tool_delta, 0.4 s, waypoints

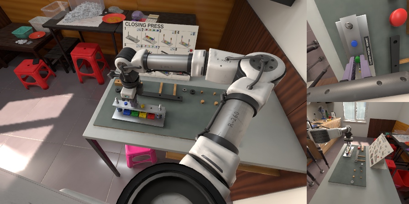R -87 507 403, 0 100 0, 19 0 98, 13. Base. Camera 1414, 0 78 63, 100 0 0

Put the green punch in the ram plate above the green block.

R500500511500500500495 B500500500
